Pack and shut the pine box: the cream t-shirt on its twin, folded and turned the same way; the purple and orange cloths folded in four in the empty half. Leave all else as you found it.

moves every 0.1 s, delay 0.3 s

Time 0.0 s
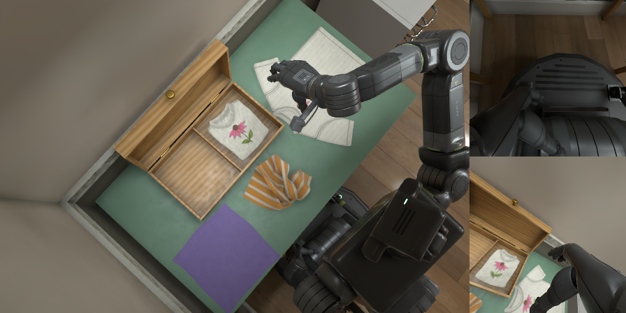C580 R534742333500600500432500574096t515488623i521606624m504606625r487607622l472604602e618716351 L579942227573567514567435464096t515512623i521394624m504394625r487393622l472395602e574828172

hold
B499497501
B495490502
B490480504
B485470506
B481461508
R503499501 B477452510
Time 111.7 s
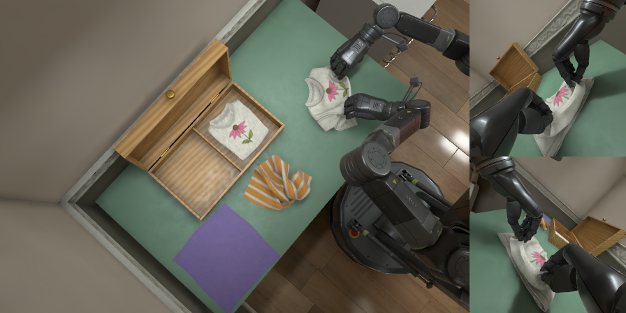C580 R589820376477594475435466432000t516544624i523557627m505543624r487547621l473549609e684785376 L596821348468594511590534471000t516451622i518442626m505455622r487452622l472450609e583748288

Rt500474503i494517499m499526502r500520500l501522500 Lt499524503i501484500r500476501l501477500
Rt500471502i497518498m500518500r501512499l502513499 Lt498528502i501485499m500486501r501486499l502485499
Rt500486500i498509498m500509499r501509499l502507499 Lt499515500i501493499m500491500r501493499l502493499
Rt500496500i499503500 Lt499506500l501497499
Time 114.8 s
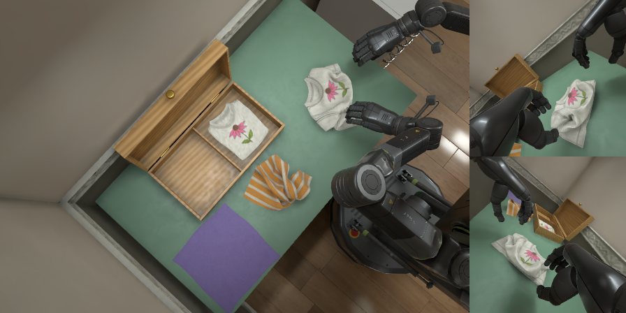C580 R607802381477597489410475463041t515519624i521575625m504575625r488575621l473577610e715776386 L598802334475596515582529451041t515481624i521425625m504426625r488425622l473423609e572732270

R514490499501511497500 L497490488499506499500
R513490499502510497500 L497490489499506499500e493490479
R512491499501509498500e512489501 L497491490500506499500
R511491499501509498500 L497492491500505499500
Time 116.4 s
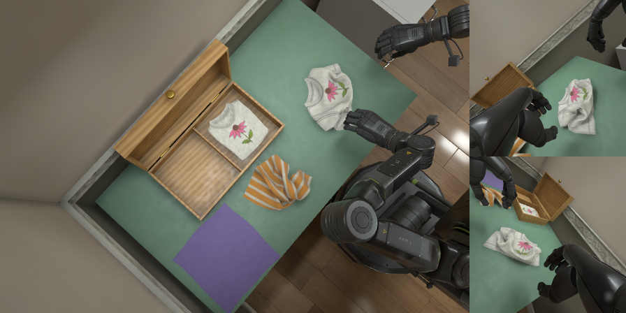C580 R620794381483599500401483499029t516527623i521571625m504572625r488572621l473574610e727768387 L594796327482597516570524433030t516473623i521429625m504428625r488428622l473426609e565728252

R504500497500512499500i500501500 L485511510497513498500i500499500m500499500
R504500497500512498500 L483512511497514498500
R504499496500513498500 L483513513496515498500e495506488
R504500496499513499500 L482513513496516498500e497503491
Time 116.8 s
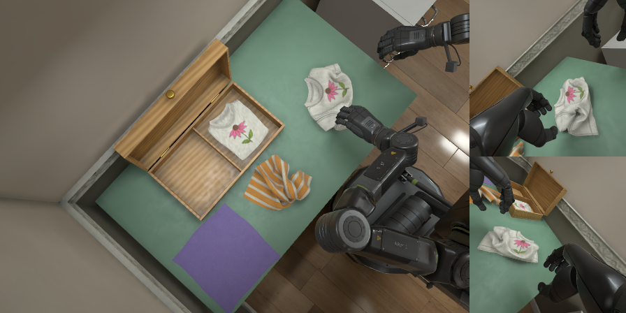C580 R621795380485599501402485514033t515523624i521571625m504571625r488572621l473574610e728768387 L589800331487598514559519422034t515477625i521429626m504429625r488428622l473426609e562732246

R505500496499514499500 L482513513496517497500e497505494
R505500496499514498500 L482514513496517497500e498505498
R505500496500514498500 L482515513496516498500
R504500496500514498500 L481514514496516498500
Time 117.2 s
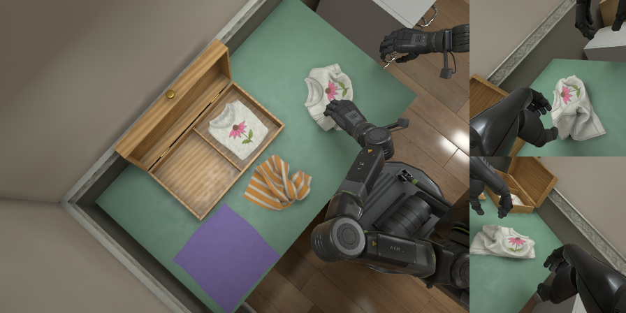C580 R623795379487599502406487532033t515523624i521571625m504571625r488572621l473574610e728768387 L582806336493599511541513410034t515478625i521429625m504429625r488428622l473426609e560734242

R505500497500514498500 L482513513496516498500
R505500496499514498500 L484513513497514498500e501507512
R505500496499514499500 L489518509498510499500e498517509
R504500496499513499500 L494523505499507500500e497521508
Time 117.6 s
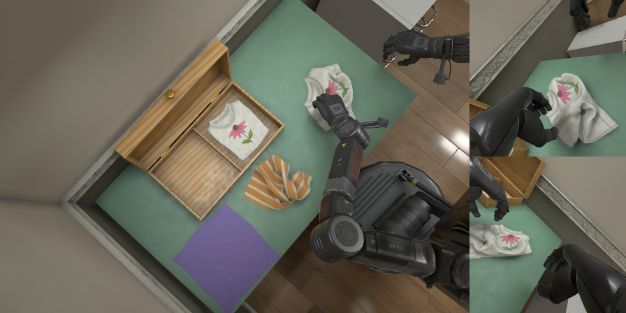C580 R625796378490599504414490550033t515523624i521571625m504571625r488572621l473574610e725768387 L575812341498600505520505402034t515478625i521429625m504429625r488428622l473426609e561735245

R504500496500513498500 L497525502499504500500
R504499497500513498500 L498522502500503500500
R504499497500512498500 L499518501
R504500497499511499500 L500514500
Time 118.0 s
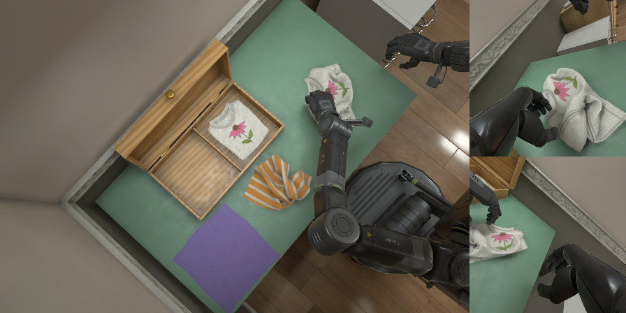C580 R627796377493600504425492565033t515523624i521571625m504571625r488572621l473574610e721768388 L571821344500600503509503400034t515478625i521429625m504429625r488428622l473426609e560741248

R504500497500510499500 L500509499
R504500497500509499500 L500507499
R503499497500508499500e492496500 L501505499
R502499498499507499500 L501503500
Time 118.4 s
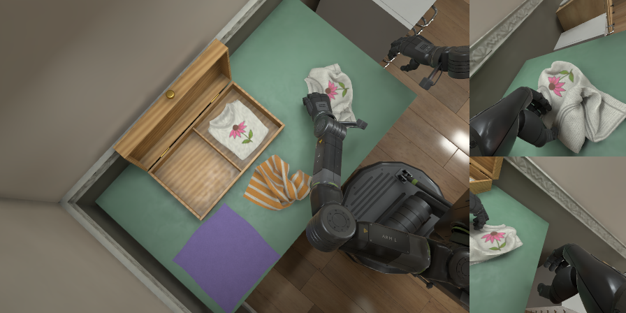C580 R628797377495600505436493577033t515523624i521571625m504571625r488572621l473574610e717768388 L571828345500600503508503400034t515478625i521429625m504429625r488428622l473426609e559745250

L501502499
hold
hold
hold
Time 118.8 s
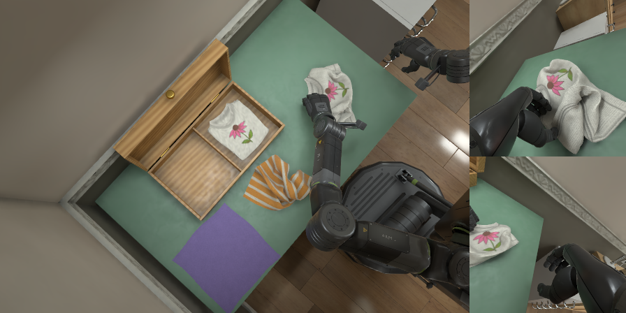C580 R629796376497600504444495582033t515523624i521571625m504571625r488572621l473574610e714767388 L571829345500600503508503400035t515478625i521429625m504429625r488428622l473426609e560746250

R501499499 Lt500498499r500501500
Lt500494499i500504500m500504500r500505500l500505500
Lt500495500r500505500
Li500504500m500504500r500505500l500505500
Lt500497500i500504500m500504500r500505500l500505500
Lt500495500i500504500m500504500r500505500l500505500
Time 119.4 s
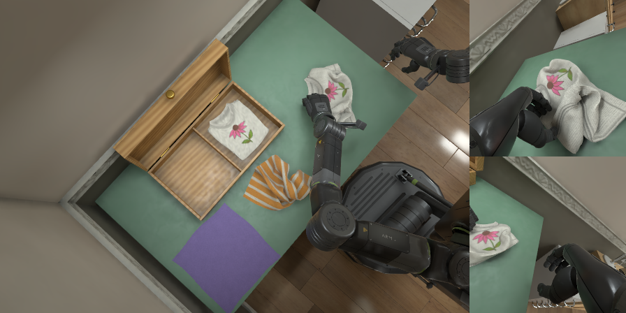C580 R629797376497600504444495582033t515523624i521571625m504571625r488572621l473574610e714767388 L571829345500600503508503400029t515475624i521431625m504432625r488432622l473430609e560746250

Li500504500m500504500r500506500l500505500
Lt501495500i500504500m500504500r500506500l500505500
R500499499 Lt501495500i500505500m500504500r500506500l500505500
Lt501494500i500505500m500505500r500506500l500505500
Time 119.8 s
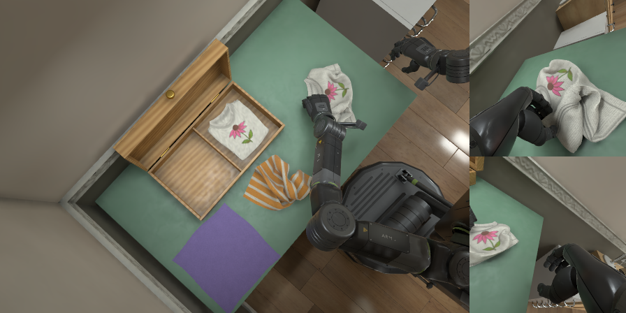C580 R629797376497600504443495582033t515523624i521571625m504571625r488572621l473574610e714767388 L571829345500600503508503400022t514473624i521436625m504436625r488438622l473436609e560746250

Lt501494500i500505500m500505500r500506500l500505500
Lt500494500i500505500m500505500r500506500l500505500
Lt500493500i500506500m500505500r500506500l500505500
Lt500493499i500506500m500505500r500505499l500505500
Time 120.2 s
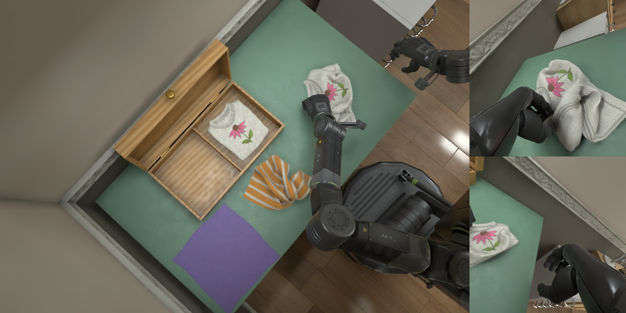C580 R629797376497600504444495582033t515523624i521571625m504571625r488572621l473574610e714767388 L571829345500600503508503400012t515468625i521441626m504442625r488446622l472442609e560746250

Lt500492499i500507499m500505500l500505500
Lt501492499i500507499m500506500l500504500
Lt501497499i500507498m500506499r500501500
Lt501493498i500504499m500502499
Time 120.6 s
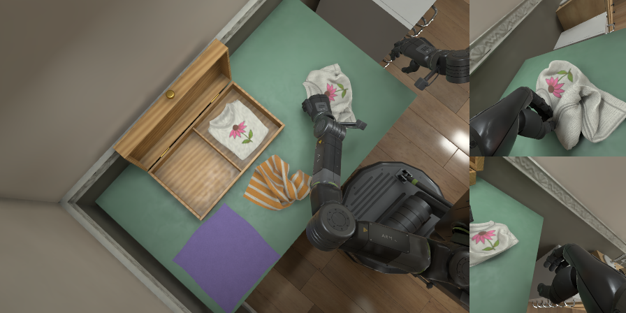C580 R629797376497600504444495582033t515523624i521571625m504571625r488572621l473574610e714767388 L571829345500600503508503400003t514464625i521446626m504447626r488452621l472449609e560746250

L500503498499500500500t502478493i498511496m501506497
Lt504465485i498518492m501509495
Lt505458479i497522489m501511494
Li499523489m501512494
L500502498
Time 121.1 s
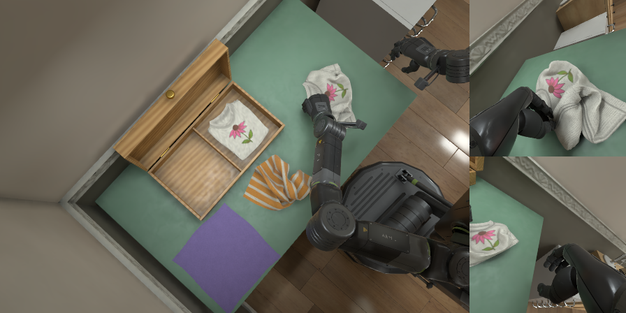C580 R629797376497600504444495582033t515523624i521571625m504571625r488572621l473574610e714767388 L571829345500600503508503400001t515464626i521448626m504448626r488453621l472451609e560746250

hold
Lt505459479
hold
hold
Li497524489
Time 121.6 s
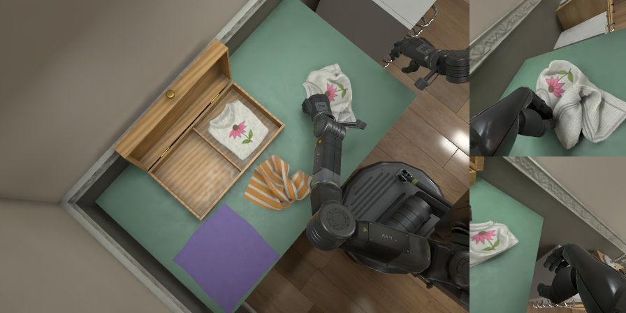C580 R629797376497600504444495582033t515523624i521571625m504571625r488572621l473574610e714767388 L571828345500600503508503400000t515463625i521447626m503449626r488453622l472451609e560746250

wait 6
L499497498
L498492497499500500500
L496486497
L495480497499499500500
L494478496
L492476496498499500500e501486494
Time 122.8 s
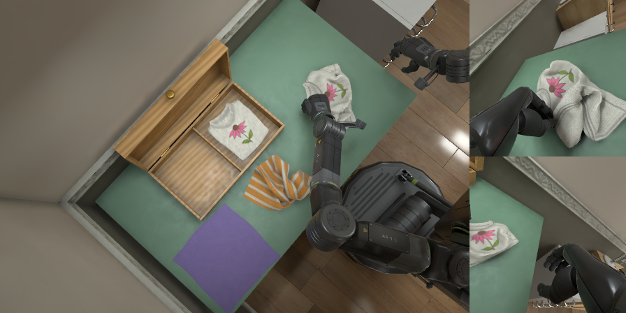C580 R629797376497600504443495582033t515523624i521571625m504571625r488572621l473574610e714767388 L570826345500600502508502400000t515463626i521447626m503449626r488453622l472451609e560744249

L489479492498498500500e500488491
L485480488499497500500e499489486
L482483484500496500500
L481483484500496500500
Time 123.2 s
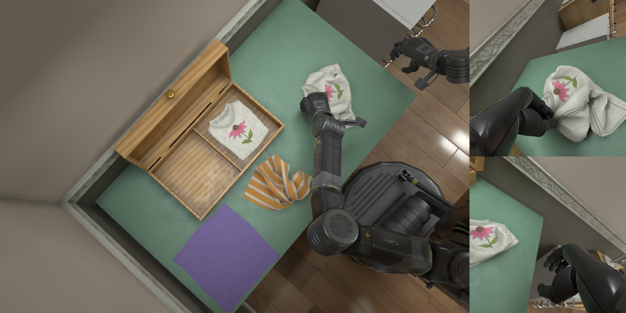C580 R629797376497600504444495582033t515523624i521571625m504571625r488572621l473574610e714767388 L566817343500600500510500400000t515463626i521447626m503449626r488453622l472451609e560739246

L482483484500496500500
L483484485500496500500
L483484486500496500500
L484485486500496500500
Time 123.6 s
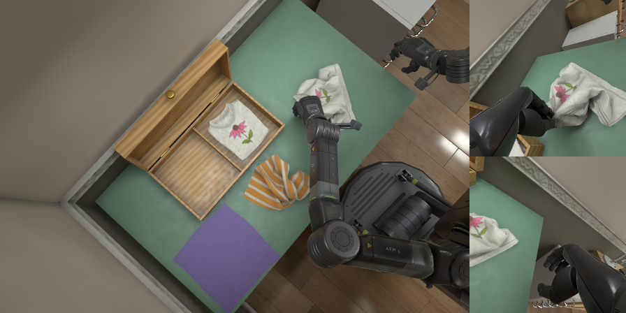C580 R629797376497600504443495582033t515523624i521571625m504571625r488572621l473574610e714767388 L559811337500600500515500401000t515463626i521447626m502449626r488453622l472451609e559737238

L485486488500497500500
L487487489500497500500
L489489491e501495492
L492491492500498500500
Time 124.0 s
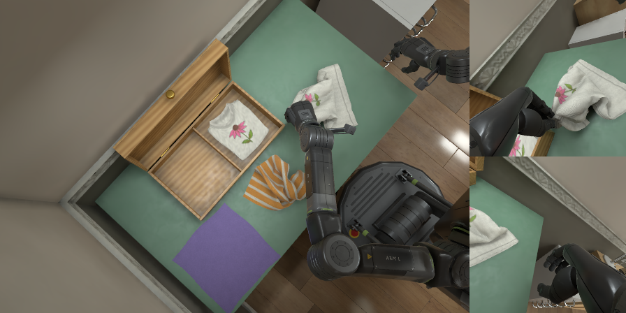C580 R629797376497600504444495582033t515523624i521571625m504571625r488572621l473574610e714767388 L552805331500600500520500402000t514463625i521447626m502449626r488453622l472451609e558736231

L496495495
hold
hold
hold
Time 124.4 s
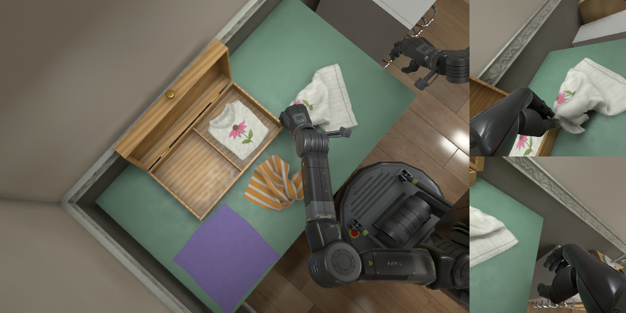C580 R629797376497600504443495582033t515523624i521571625m504571625r488572621l473574610e714767388 L549802328501600500523500403000t514463625i521447626m502449626r488453622l472451609e559735228

hold
L501498500
hold
hold
L501499500
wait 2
R498501497500501500500
R494504494500502500500
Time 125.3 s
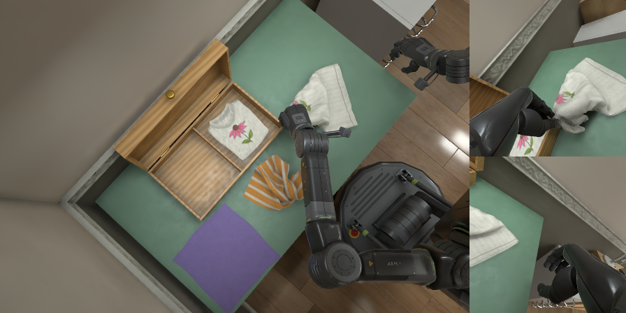C580 R629797376497600504443495582033t515523624i521571625m504571625r488572621l473574610e714767388 L549802329500600500523500403000t514463625i521447626m502449626r488453622l472451609e559735229

R490507490500503500500 L501499499
R487508487500503500500
R484510484500504500500
R481512482500505500500
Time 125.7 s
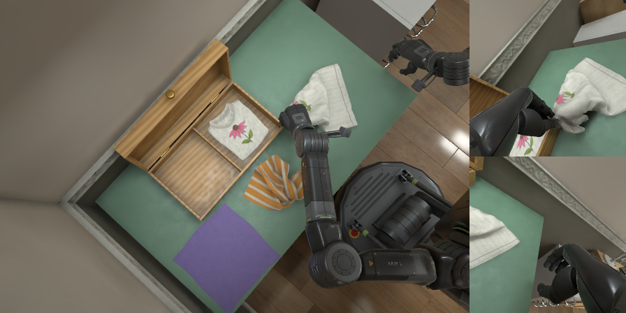C580 R627798374497600504445495584033t515523624i521571625m504571625r488572621l473574610e710768387 L549802329500600500523500403000t514463625i521447626m502449626r488453622l472451609e559735229

R479514481500506500500
R478515480500506500500e464507491
R477516478499506500500e464498491
R476516477499507500500e463490490
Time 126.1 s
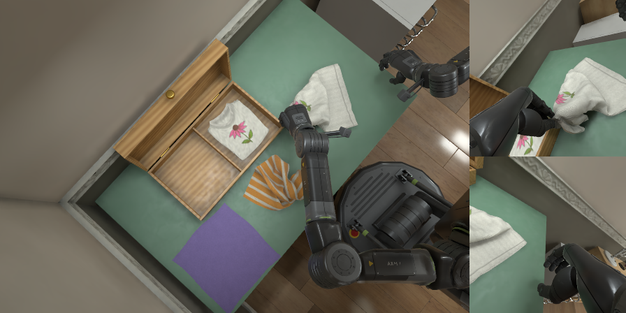C580 R619803367498600504451495587033t515523624i521571625m504571625r488572621l473574610e699772385 L549802328500600500523500403000t514463625i521447626m502449626r488453622l472451609e559735229

R475515477500507500500e463488487
R475516477500506500500e463490485
R476516478500506500500e466493484
R478515480499506500500e468500482
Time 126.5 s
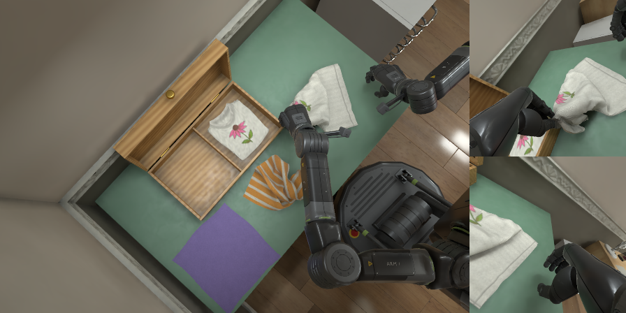C580 R609810358499600503459497591033t515523624i521571625m504571625r488572621l473574610e684769380 L549802328500600500523500403000t514463625i521447626m502449626r488453622l472451609e559735228

R481516482499505500500e474507482
R485518486499504500500e480511485
R490519491500503500500
R495519496
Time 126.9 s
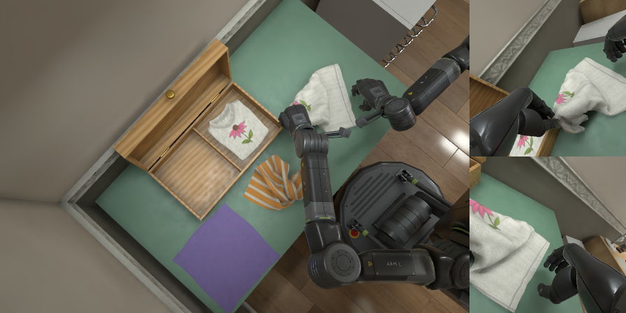C580 R600817350500600503467497594033t515523624i521571625m504571625r488572621l473574610e671769373 L548802328501600500523500403000t514463625i521447626m502449626r488453622l472451609e559735228

R498516498500501501500
R499513499
R499509499
R500507499500500500500
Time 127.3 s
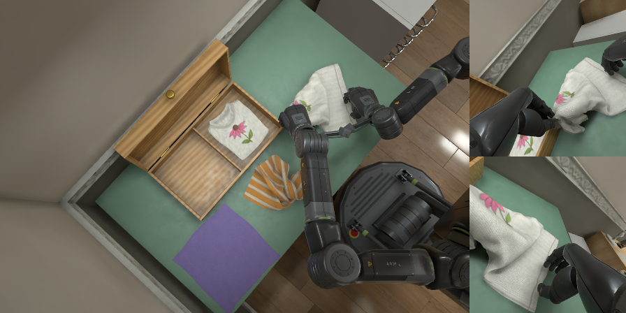C580 R597825347500600502470498595033t515523624i521571625m504571625r488572621l473574610e668773370 L548802328501600500523500403000t514463625i521447626m502449626r488453622l472451609e559735228

R501505500
R502503500
hold
hold
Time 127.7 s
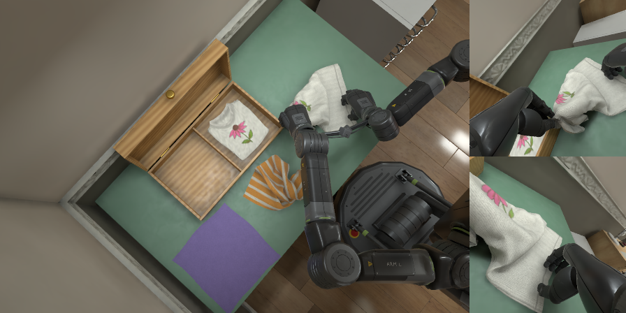C580 R596828347500600502470498595033t515523624i521571625m504571625r488572621l473574610e668775369 L549802328501600500523500403000t514463625i521447626m502449626r488453622l472451609e559735228

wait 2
Rt500505500i500495500m500495500r500496500l500496500
hold
Ri500495500m500495500r500496500l500496500
Rt500505500i500495500m500495500r500496500l500495500
Rt500505500i500495500m500495500r500496500l500495500
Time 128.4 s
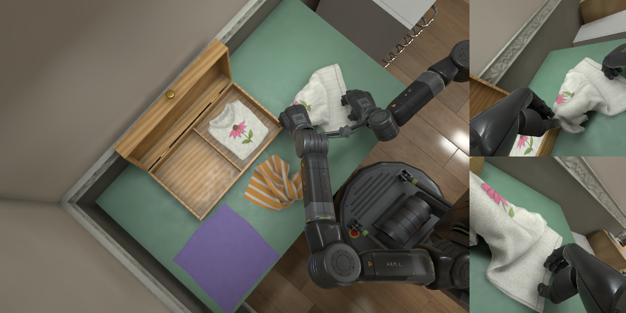C580 R596828347499600502470498595030t515524624i521569625m504569625r488570621l473572610e668776369 L549802328501600500523500403000t514463625i521447626m502449626r488453622l472451609e559735229

Rt500505500i500494500m500495500r500496500l500494500
Rt500506500i500494500m500495500r500496500l500494500
Rt500506500i500494500m500495500r500496500l500494500
Rt501506500i500494500m500495500r500496500l500494500
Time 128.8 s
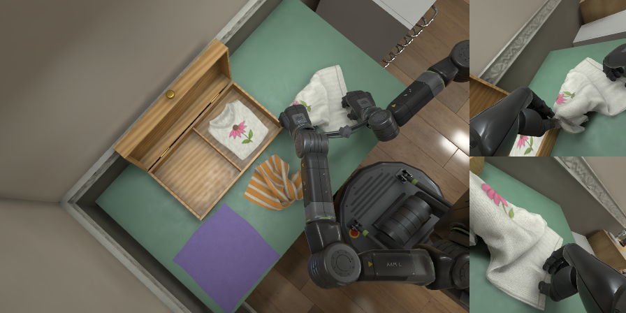C580 R596828347499600502470498595019t515528625i521563626m504562625r488565621l472566610e668776369 L549802328501600500523500403000t514463625i521447626m502449626r488453622l472451609e559735229

Rt501507500i500493500m500495500r500496500l500494500
Rt501507499i500493499m500495500r500496500l500494499
Rt500507499i500492498m500494500r500496500l500494499
Rt500507499m500494499r500496500l500494500
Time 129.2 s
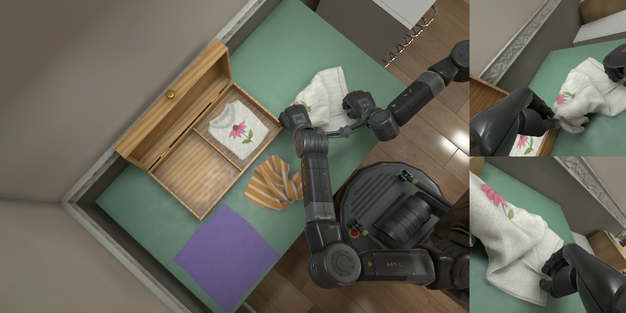C580 R596828347499600502470498595008t515533625i521556626m504556625r488560621l472558610e668776369 L549802328501600500523500403000t514463625i521447626m502449626r488453622l472451609e559735229

Rt500502499m500494499r500495500
Rt502516495i499491497m501495498r500492500
Rt503530487i498484493m501492495
Rt505540480i497478490m501490494
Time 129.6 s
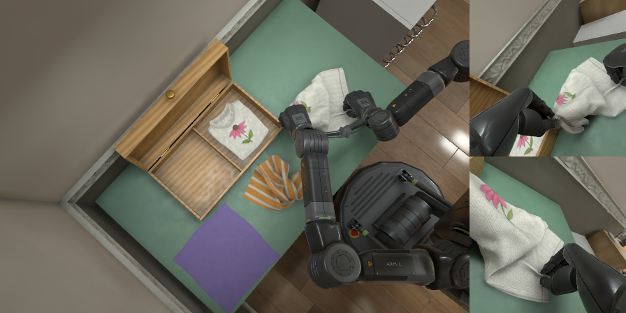C580 R596828347499600502470498595000t515536625i521552626m504551626r488555621l472551609e668775369 L549802328501600500523500403000t514463625i521447626m502449626r488453622l472451609e559735229

hold
R501502500m502489494
Rt505538480i496478489m502490495
Ri496477489m501489495
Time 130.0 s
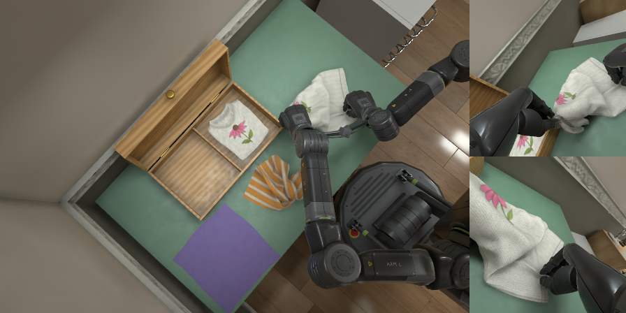C580 R596828347499600502470498595000t515539625i522551626m503549625r488547621l472549609e668776369 L549802328501600500523500403000t514463625i521447626m502449626r488453622l472451609e559735229

hold
hold
hold
hold
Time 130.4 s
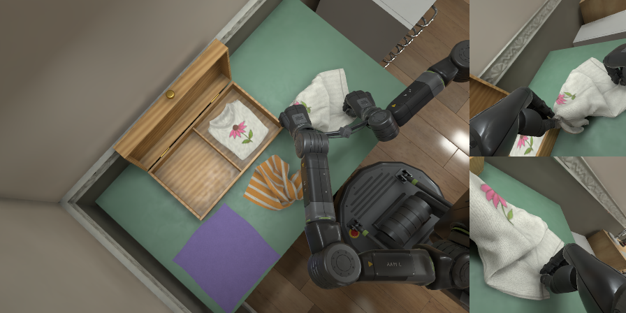C580 R596828347499600502470498595000t515540625i522551626m504549625r488547621l472549609e668776369 L549802328501600500523500403000t514463625i521447626m502449626r488453622l472451609e559735229

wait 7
R504495501 L503496501
R505488502 L504494502500499500500
R506482502500499500500m501489494 L505491502500498501500
R507478502 L506491502500498501500
R507476502500498500500e504484506 L506491502500498500500
R507476503t505538480e504478507 L506491502500498500500
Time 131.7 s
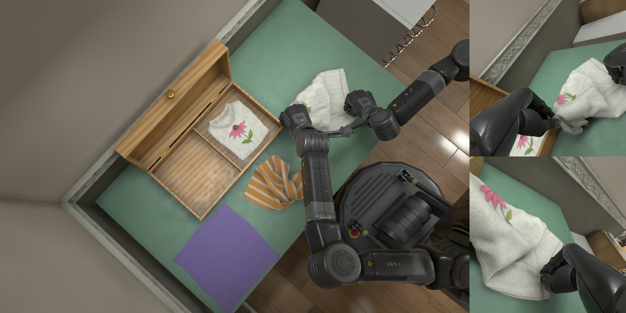C580 R597826347500600502470498595000t515540625i522551626m504548626r488547621l472549609e669774370 L549801329501600500524500403000t514463625i521447626m502449626r488453622l472451609e559734229

R507475503e504472508 L506490503500498500500
R509474503499499500500e505469508 L507490503499498500500
R511473504499498500500e508468508 L506487502500498500500
R514474506e513468509 L506484501500498500500
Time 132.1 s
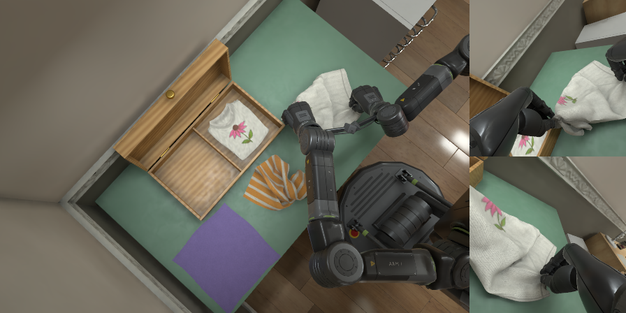C580 R599817348499600502468498595000t515540625i522551626m504548626r488547621l472549609e670766373 L551798330500600501527501404000t514463625i521447626m502449626r488453622l472451609e560732229

R517475507500498499500e514469508 L506484500500498500500
R518475507e516473508 L507485501500498500500
R517474507499498500500e518471507 L506484501500498500500
R517474507e520472507 L506483501500498500500
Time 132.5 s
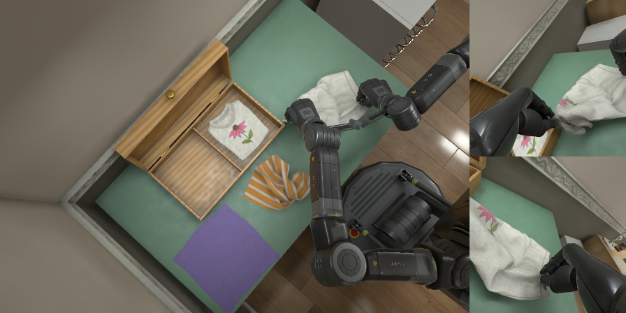C580 R604807350499600502466498594000t515540625i522551626m504548626r488547621l472549609e675753376 L553793330500600500529500404000t514463625i521447626m502449626r488453622l472451609e561729230

R518473507499499500500 L506483501500498500500
R518474506500498499500 L507484501500498500500
R518473507500498499500 L507484501500498500500
R518473507e521480504 L507483501500498500500
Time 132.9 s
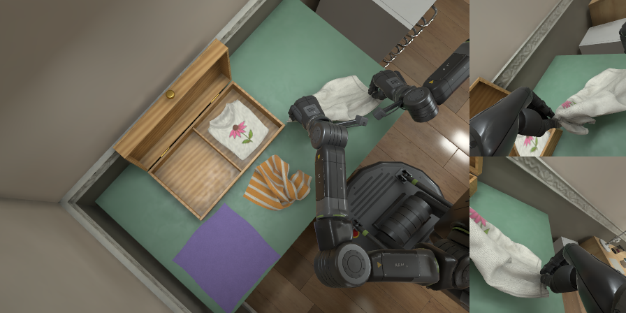C580 R610797353499600501464499593000t515540625i522551626m504548626r488547621l472549609e682743379 L555787331500600500532500405000t514463625i521447626m502449626r488453622l472451609e562726230

R518473508499499500500e523475502 L506483501500498500500
R517473507499498500500e523477502 L506483501500498500500
R515473505e519485501 L506481499500497500500
R513472503500499500500e515487500 L506477498
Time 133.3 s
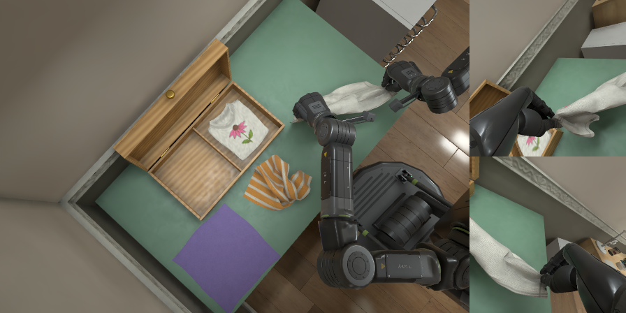C580 R617787356500600501462499593000t515540625i522551626m504548626r488547621l472549609e691735381 L557781331500600500534500406000t514463625i521447626m502449626r488453622l472451609e563723230

R511472502500499500500e514486499 L507476497500498500500
R510471501e514482497 L507475496499498500500
R509472501500499500500e514479495 L507476496499498500500
R509473501e513480494 L507476497500498500500
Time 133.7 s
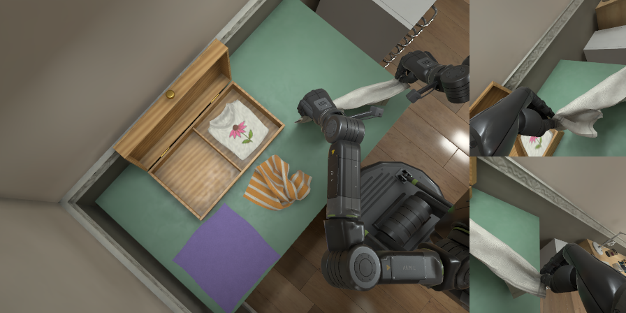C580 R623776358500600500460500592000t515540625i522551626m504548626r488547621l472549609e698729381 L559773331501600500537500407000t514463625i521447626m502449626r488453622l472451609e565719229

R509475501500499499500 L507478497500498500500e506490499
R508475501500499500500 L506478497e507488499
R508476501 L505479497500499501500e505491499
R508479501500499500500e510489496 L506482497500498500500e504493499
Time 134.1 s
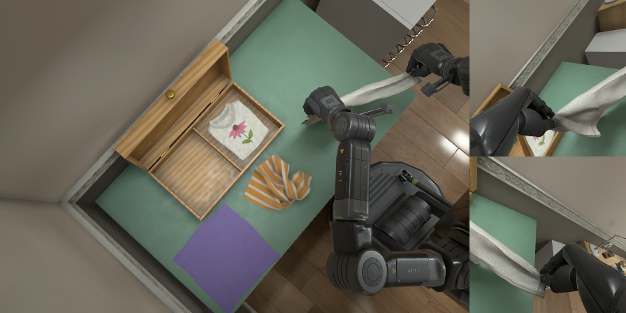C580 R626765359500600500459500591000t515540625i522551626m504548626r488547621l472549609e703722379 L562764330501600500540500408000t514463625i521447626m502449626r488453622l472451609e567716228

R507481500e511484493 L505483497500498500500
R506482500 L504484498
R505489500 L503490498
R502495500
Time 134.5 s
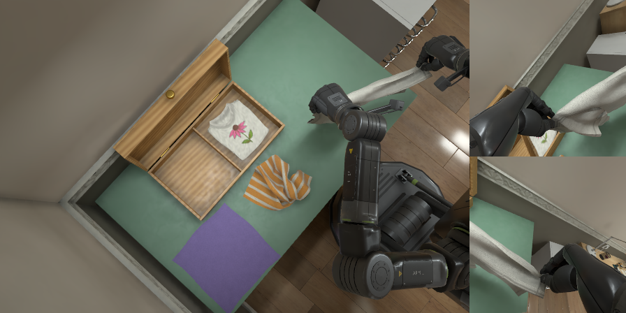C580 R629757359500600500458500591000t515540625i522551626m504548626r488547621l472549609e707717378 L564756329501600500542500409000t514463625i521448626m502449626r488453622l472451609e569712228

R501499500
hold
hold
hold
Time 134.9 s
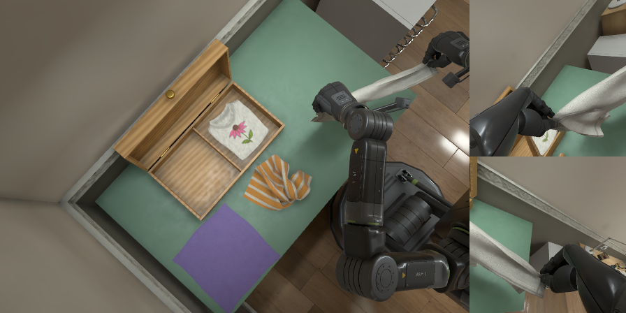C580 R630753360500600500458500591000t515540625i522551626m504548626r488547621l472549609e708715377 L564753329500600500542500409000t514463625i521448626m502449626r488453622l472451609e569711228

hold
R502499500
hold
hold
